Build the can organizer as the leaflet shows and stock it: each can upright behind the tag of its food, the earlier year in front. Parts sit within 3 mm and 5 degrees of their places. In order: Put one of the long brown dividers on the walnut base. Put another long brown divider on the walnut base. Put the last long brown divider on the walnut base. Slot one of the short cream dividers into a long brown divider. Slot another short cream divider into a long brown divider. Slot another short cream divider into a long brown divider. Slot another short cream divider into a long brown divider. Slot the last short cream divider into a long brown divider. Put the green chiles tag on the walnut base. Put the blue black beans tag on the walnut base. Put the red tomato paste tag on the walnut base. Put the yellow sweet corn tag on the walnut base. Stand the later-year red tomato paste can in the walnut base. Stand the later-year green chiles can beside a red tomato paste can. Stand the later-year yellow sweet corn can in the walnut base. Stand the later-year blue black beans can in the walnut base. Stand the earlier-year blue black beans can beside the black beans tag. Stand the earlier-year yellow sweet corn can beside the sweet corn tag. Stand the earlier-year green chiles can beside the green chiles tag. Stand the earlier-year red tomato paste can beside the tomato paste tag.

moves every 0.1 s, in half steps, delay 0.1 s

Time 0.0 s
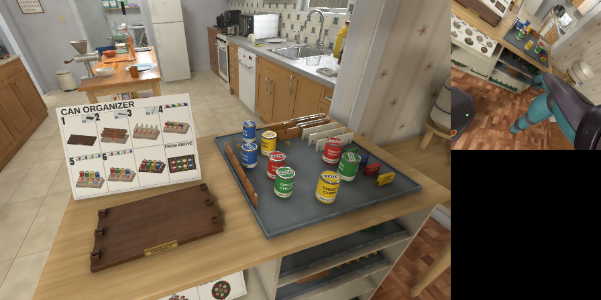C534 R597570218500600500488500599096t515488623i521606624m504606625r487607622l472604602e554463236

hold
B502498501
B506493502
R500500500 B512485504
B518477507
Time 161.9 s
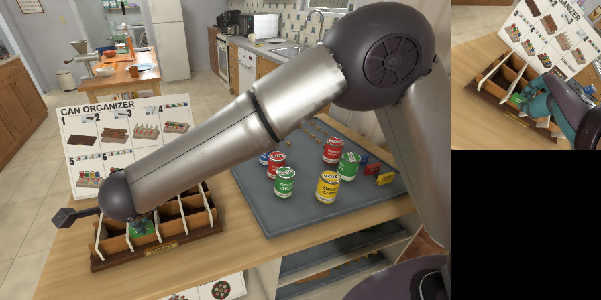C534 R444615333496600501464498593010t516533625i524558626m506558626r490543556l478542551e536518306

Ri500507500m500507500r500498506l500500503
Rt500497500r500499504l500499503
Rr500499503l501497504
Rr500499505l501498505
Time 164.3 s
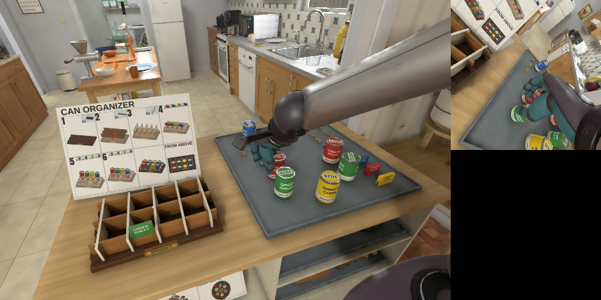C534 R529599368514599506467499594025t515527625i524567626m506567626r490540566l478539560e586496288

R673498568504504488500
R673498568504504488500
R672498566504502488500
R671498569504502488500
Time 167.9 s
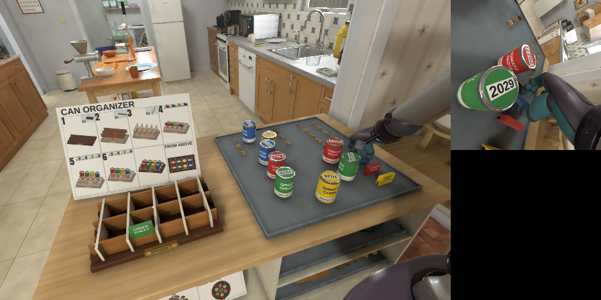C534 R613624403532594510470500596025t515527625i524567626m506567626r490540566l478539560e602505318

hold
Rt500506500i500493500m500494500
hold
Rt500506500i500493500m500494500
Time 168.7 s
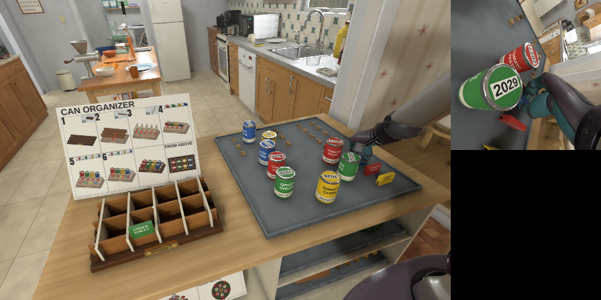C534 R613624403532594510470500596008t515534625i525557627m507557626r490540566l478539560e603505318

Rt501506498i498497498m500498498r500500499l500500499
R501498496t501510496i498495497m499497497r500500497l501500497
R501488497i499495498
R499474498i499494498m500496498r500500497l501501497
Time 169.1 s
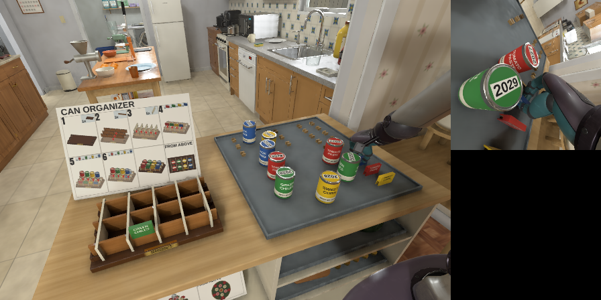C534 R613624403532594510470500596007t515535624i524557626m506557625r490540563l479539557e603505318

R499456498t501508498r500500497l501501497
R499442498m500496499
R501438497r500500497l500500498
R501442497
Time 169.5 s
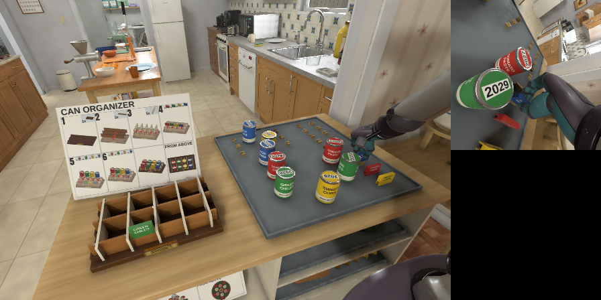C534 R613617403532594510470500596007t515535624i524556626m506557625r490540560l479540554e601502313

R502458499t501509497r500501497l500500498
hold
hold
Rr499501498l500501499
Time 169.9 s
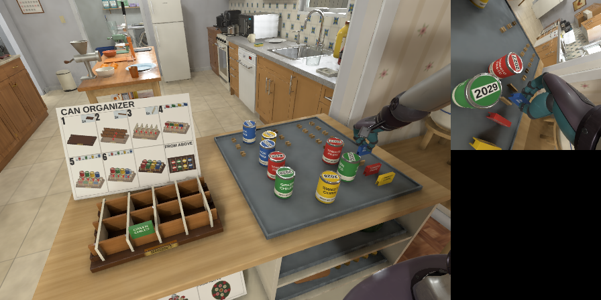C534 R613612403532594510470500596007t515535624i524556626m506557625r490541558l479540553e599501309

hold
hold
R487476492r500502499l500501499
R470452485
R443426475
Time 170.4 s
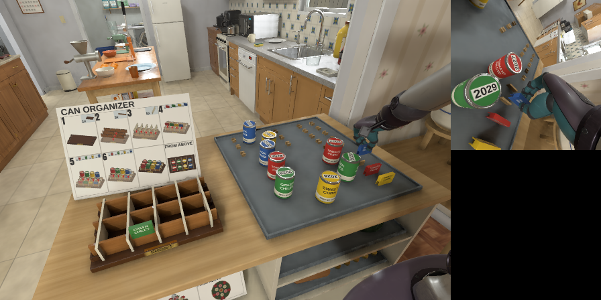C534 R612611403532594510470500596007t515535624i524556626m506557625r490543556l478541551e598500307

R415412467
R384418463
R359430459
R342454456500500500500
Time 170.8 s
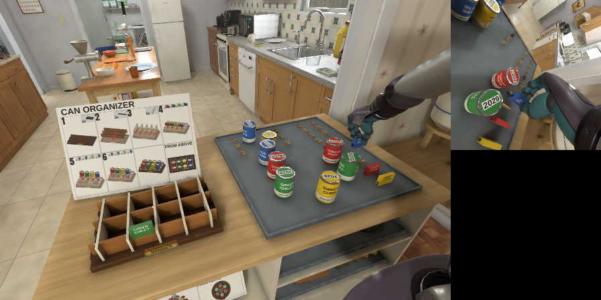C534 R599599398532594510470500595007t515535624i524556626m506557625r490543556l478542551e588497295

R331472456
R325486458
R323494458
R325496456e487502513
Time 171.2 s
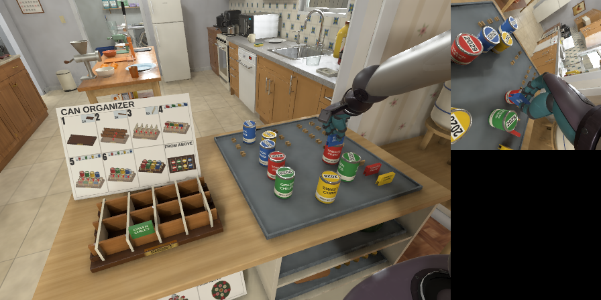C534 R573594392533594510470500595007t515535624i524556626m506557625r490543556l478542551e586496289

R324498454
R328498446
R329500437500498500500
R332500428
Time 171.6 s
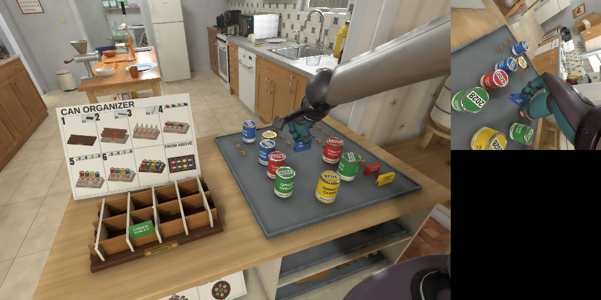C534 R547594385533594510470500595007t515535624i524556626m506557625r490543556l478542551e582497293

R337498418
R343498409
R345498404
R348500399
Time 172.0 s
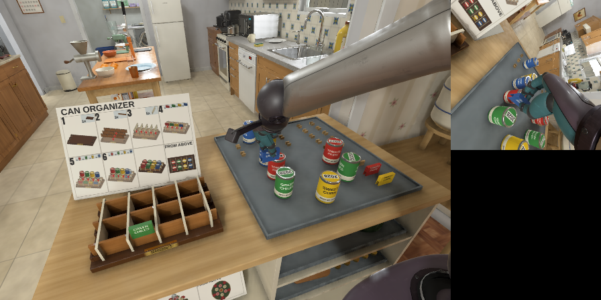C534 R521594373533594511469500595007t515535624i524556626m506557625r490543556l478542551e575498296

R349500397
R351504396
R357510401
R368524409
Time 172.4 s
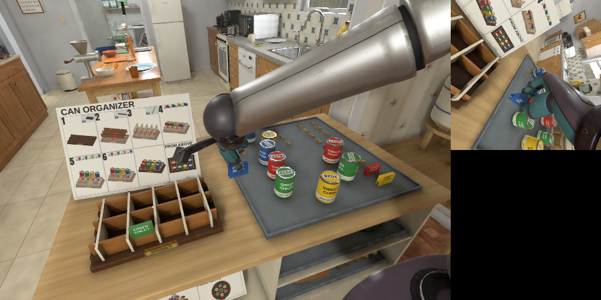C534 R498594357533594511469500595007t515535624i524556626m506557625r490543556l478542551e563502300

R384540419
R409554438
R434564455
R457562472
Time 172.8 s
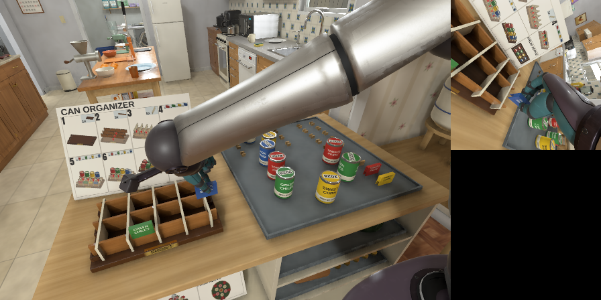C534 R480601346533594511469500595007t515535624i524556626m506557625r490543556l478542551e549508302

R473554484501498502500
R487536492
R496520495t500509498i499496499m500496498
hold
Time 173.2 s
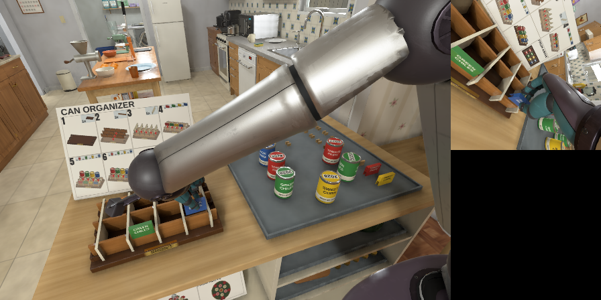C534 R475609343533594511469500595007t515535624i524556626m506557625r490543556l478542551e544511302

hold
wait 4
R504496499
hold
hold
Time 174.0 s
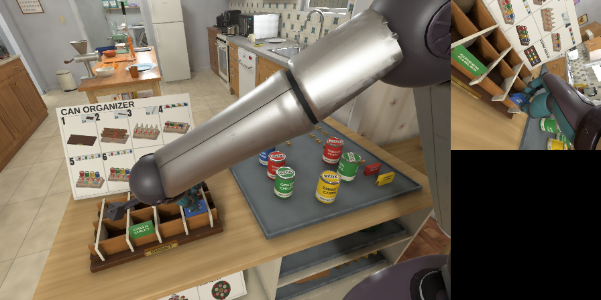C534 R475609343533594511468500595007t514535624i524557626m507557625r490543556l478542551e544511302

R504498501
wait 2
R504500499500502500500
R504502499499502503500
R504504499
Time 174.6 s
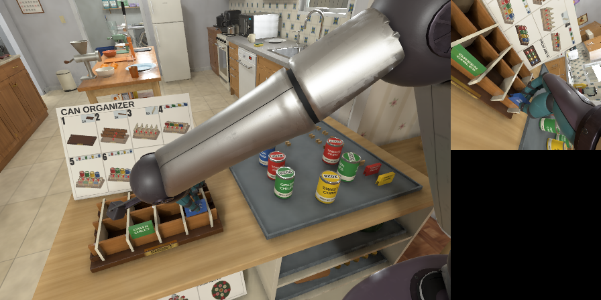C534 R476609343533594511469500595007t514535624i524557626m507557625r490543556l478542551e544511302

R504504501497502505500
R504504501
R502506499
R502508499
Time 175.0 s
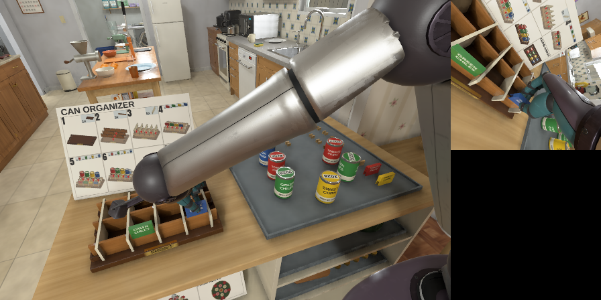C534 R476610343531595510470500595007t514535624i524557626m507557625r490543556l478542551e544511303

R501512497
R501516497
R503520497
R502520499
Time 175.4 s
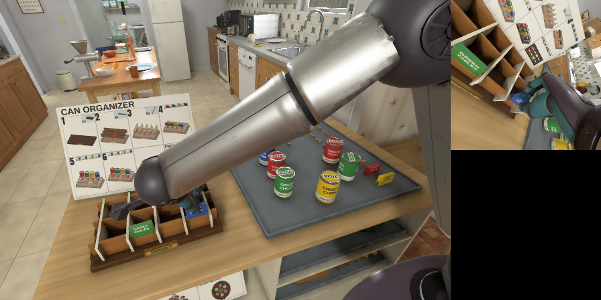C534 R476613343531595509470500595007t514535624i524557626m507557625r490543556l478542551e543512303

R504518499
R504514499
hold
Rt502508497i500495498m499495498
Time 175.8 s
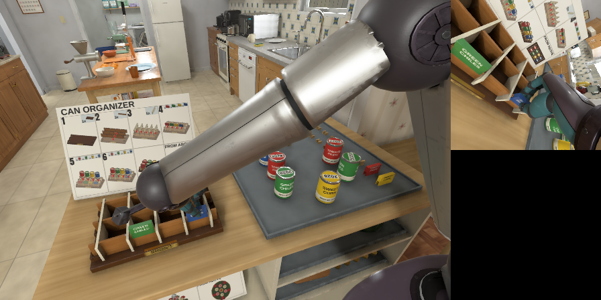C534 R476615343531595510470500595007t514535624i524557626m507557625r490543556l478542551e542512303

hold
hold
hold
Rt501507498i499498499m500497499
Rt500502500i500499500m500499500
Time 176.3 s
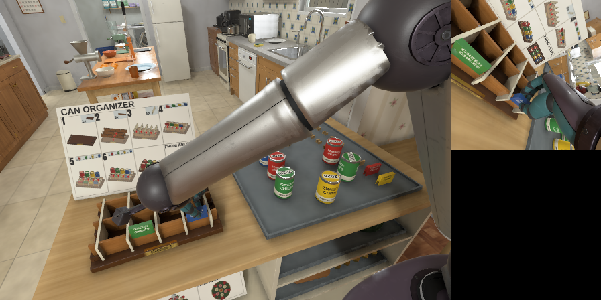C534 R476615343531595510470500595007t514534624i524556625m506556625r490543556l478542551e542512303

Rt500499500i500501500m500501500
Rt500497500i500503500m500503500
Rt500495500i500505500m500506500
Rt501493500i500510500m500508500r500498504l500498504
